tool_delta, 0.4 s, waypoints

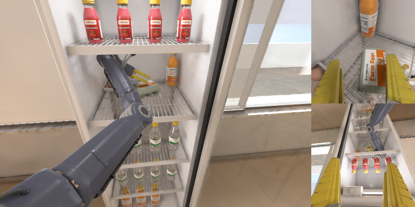R 19 -129 258, 0 77 64, -99 -7 9, 110. L -88 295 828, 59 59 55, 69 -2 -72, 110. Camera 394, 0 50 87, 100 0 0

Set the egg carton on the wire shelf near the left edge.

R500499500500500500500 L501509501493500504500
